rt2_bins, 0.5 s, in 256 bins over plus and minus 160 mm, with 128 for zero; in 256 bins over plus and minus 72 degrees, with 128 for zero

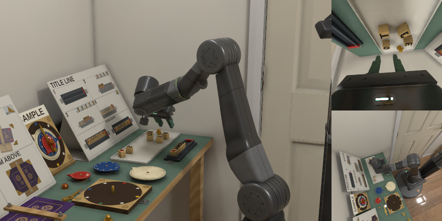R 463 -399 66, -13 -66 -74, 98 -20 1, 36. Base. Camera -9 1354 584, 25 -94 -25, -97 -26 0

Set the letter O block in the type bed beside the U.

0 129 127 126 128 129 125 172 128 128 128
